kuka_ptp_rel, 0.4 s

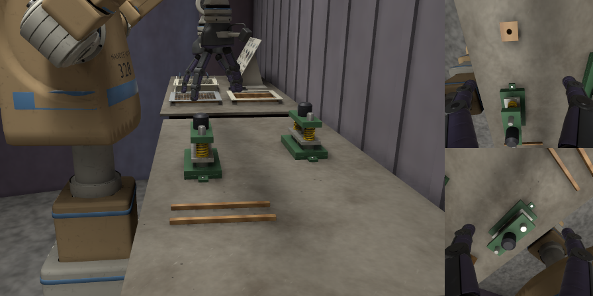R joints 135 7 -103 108 -67 38 -26, 309 -76 211, 0 1 -100, -75 -66 0, 126, tips 0 -75 146, 0 74 147. L joints 133 28 -110 126 -69 30 4, 310 203 172, 0 0 -100, 100 -4 0, 126, tips 0 74 146, 0 -74 147. Torso joints 483. Base. Camera 214 -995 360, 11 95 -30, 99 -11 0

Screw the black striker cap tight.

R: PTP_REL {A1 2.55, A2 4.84, A3 -4.40, A4 -0.39, A5 -0.63, A6 2.26, A7 -9.11}
